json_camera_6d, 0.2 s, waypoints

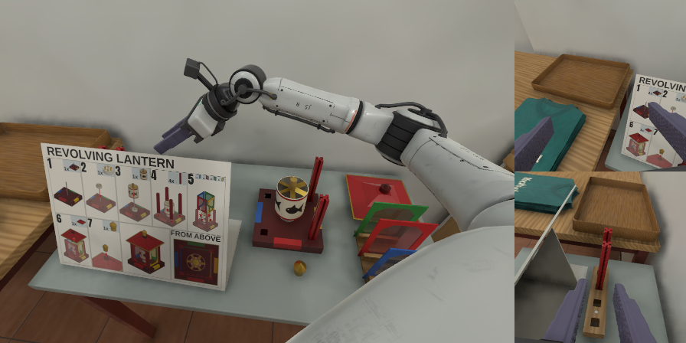R -224 -71 542, -81 36 47, 11 -68 72, 36. L -490 38 166, -28 -18 94, 94 -27 22, 128. Base. Head -30 44. Camera 554, 0 -72 -69
{"right": {"position": [-0.224, -0.071, 0.542], "rotation": [-0.581, -0.634, -0.510, 0.112, -0.683, 0.721], "gripper": 0.036}, "left": {"position": [-0.490, 0.038, 0.166], "rotation": [-0.212, -0.948, -0.239, 0.937, -0.267, 0.225], "gripper": 0.128}, "base": [0.000, 0.000, 0.000], "head": [-0.532, 0.767]}

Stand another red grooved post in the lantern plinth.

{"right": {"position": [-0.278, -0.076, 0.552], "rotation": [-0.580, -0.631, -0.515, 0.115, -0.690, 0.715], "gripper": 0.036}, "left": {"position": [-0.490, 0.038, 0.166], "rotation": [-0.212, -0.948, -0.239, 0.938, -0.266, 0.223], "gripper": 0.128}, "base": [0.000, 0.000, 0.000], "head": [-0.529, 0.768]}
